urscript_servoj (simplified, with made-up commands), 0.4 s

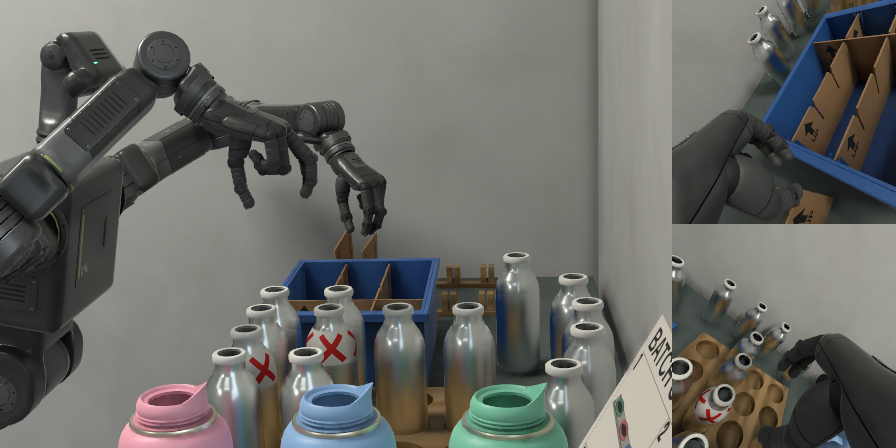R joints 133 68 -79 105 -96 88 -144, 499 -341 1125, 18 0 -98, 98 0 18, 63, tips 15 8 124, 24 86 126, 6 86 125, -10 40 66, -21 39 59. L joints 131 61 -111 103 106 -54 3, 534 237 950, -1 -5 -100, -79 61 -3, 26, tips 15 -26 124, 21 -67 126, 4 -68 125, -9 -33 67, -20 -33 62. Torso joints 170. Base. Camera 778 -1748 1384, -14 97 -21, 99 13 -5
right: servoj([2.3226, 1.1851, -1.3854, 1.8279, -1.6758, 1.5434, -2.5069])
right: rq_move(87)
right: set_thumb([0.015, 0.008, 0.124])
right: set_index([0.024, 0.086, 0.126])
right: set_middle([0.006, 0.086, 0.125])
right: set_ring([-0.010, 0.040, 0.066])
right: set_little([-0.021, 0.039, 0.059])
left: servoj([2.2885, 1.0674, -1.9375, 1.8007, 1.8531, -0.9455, 0.0519])
left: rq_move(187)
left: set_thumb([0.015, -0.026, 0.124])
left: set_index([0.021, -0.067, 0.126])
left: set_middle([0.004, -0.068, 0.125])
left: set_ring([-0.009, -0.033, 0.067])
left: set_little([-0.020, -0.033, 0.062])
set_torso([0.170])
set_base([0.000, 0.000, 0.0000])

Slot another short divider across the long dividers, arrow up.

right: servoj([2.3185, 1.1858, -1.3878, 1.8293, -1.6780, 1.5396, -2.5061])
right: rq_move(88)
right: set_thumb([0.015, 0.007, 0.124])
right: set_index([0.024, 0.085, 0.126])
right: set_middle([0.006, 0.087, 0.125])
right: set_little([-0.021, 0.039, 0.060])
left: servoj([2.3585, 1.2106, -2.0055, 1.8447, 1.6482, -1.0085, 0.3026])
left: set_middle([0.004, -0.067, 0.125])
left: set_ring([-0.010, -0.033, 0.068])
left: set_little([-0.020, -0.034, 0.063])
set_torso([0.171])
set_base([0.000, 0.000, -0.0001])
